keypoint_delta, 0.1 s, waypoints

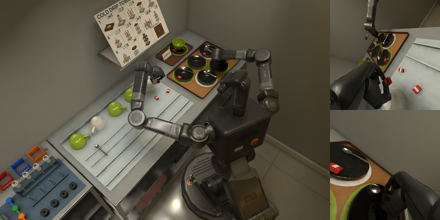R 440 1257 1356, 15 98 16, 64 -22 74, 0, tips 17 37 106, 19 52 108, 7 44 69, -10 41 61, -21 40 55. L -47 1145 1050, -11 98 17, -84 0 -55, 6, tips 18 -31 107, 18 -60 108, 7 -43 68, -10 -41 61, -22 -40 55. Base. Camera 1284, 0 81 58, 100 0 0

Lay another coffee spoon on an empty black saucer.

R501505499496502498501500505t501502499i500498499m500500501r500500501l501500501 L499500500506500501498500496t500498499i500504498m500500500r500500500l500500500 B500500500
